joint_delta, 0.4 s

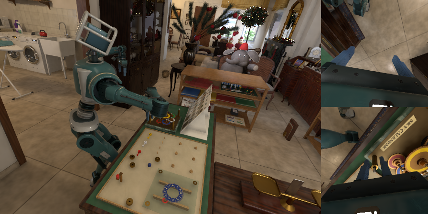R joints 84 52 -97 127 -101 83 -25, 346 -176 66, 0 0 -100, 98 19 0, 30. L joints 140 88 -117 128 -74 107 -133, 300 360 242, -1 0 -100, -9 100 0, 110. Torso joints 366. Base. Camera -107 -1097 714, 44 76 -47, 89 -46 9

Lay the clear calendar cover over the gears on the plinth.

R509502508504513509500501 B500500500
